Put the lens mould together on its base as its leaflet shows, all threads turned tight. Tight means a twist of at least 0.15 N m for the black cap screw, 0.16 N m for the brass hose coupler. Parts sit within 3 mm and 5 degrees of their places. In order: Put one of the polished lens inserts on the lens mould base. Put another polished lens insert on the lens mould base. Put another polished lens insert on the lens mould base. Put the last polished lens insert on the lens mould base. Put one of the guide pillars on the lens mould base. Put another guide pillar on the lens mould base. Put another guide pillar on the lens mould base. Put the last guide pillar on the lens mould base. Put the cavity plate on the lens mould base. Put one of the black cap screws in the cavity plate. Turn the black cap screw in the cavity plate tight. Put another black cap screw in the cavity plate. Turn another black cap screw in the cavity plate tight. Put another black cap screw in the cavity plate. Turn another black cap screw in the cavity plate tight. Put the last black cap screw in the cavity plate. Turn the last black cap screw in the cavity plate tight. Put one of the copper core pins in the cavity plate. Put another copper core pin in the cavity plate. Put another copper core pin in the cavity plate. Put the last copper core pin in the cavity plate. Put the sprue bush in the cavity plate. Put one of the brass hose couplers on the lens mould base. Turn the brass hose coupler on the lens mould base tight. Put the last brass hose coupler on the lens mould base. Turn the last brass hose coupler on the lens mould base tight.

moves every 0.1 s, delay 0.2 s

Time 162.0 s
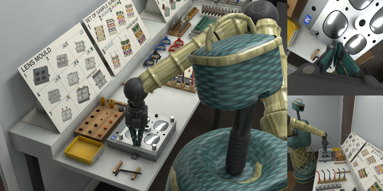C536 R493759534500600500599500489003e598644553

R500503499500537500500
R500503500500516500500
R500503499500504500500
hold
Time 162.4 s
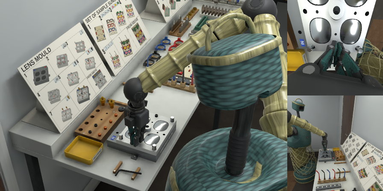C536 R493759534500600500575500434003e595637550

R500503499500500500514
hold
hold
hold
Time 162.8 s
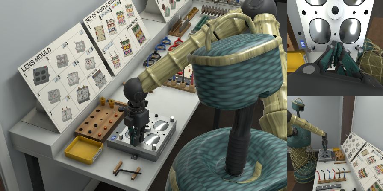C536 R493759534500600500574500433009e595637550

R500500499
R500500499500484500500e499514507
R500501499500462500500e503522511
R500501499500450500500e505525513
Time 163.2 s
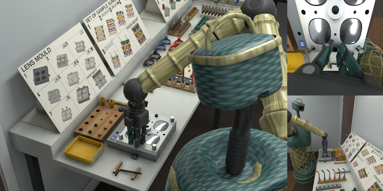C536 R493759534500600500576500435020e595637550

R501500499500447500500
R500500499500447500500e503523511
R500501499500448500500
R500502499500449500500e502522510
